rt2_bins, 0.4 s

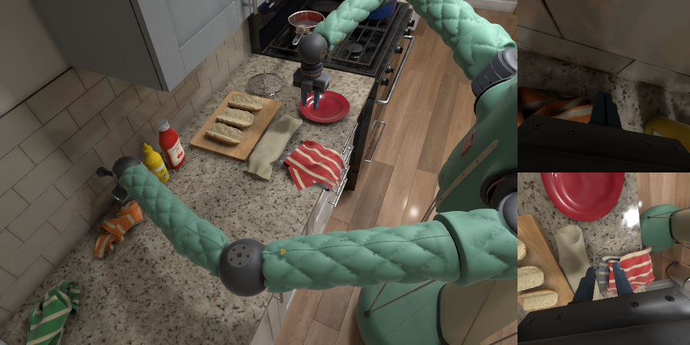R 614 -238 612, 0 0 -100, -99 14 0, 31. L 1137 218 463, 45 -6 -89, -10 -99 2, 2. Base. Camera 411 681 1366, 27 -58 -76, -94 -33 -8

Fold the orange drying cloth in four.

0 127 128 129 128 128 128 183 119 144 189 128 121 127 254 128 128 128
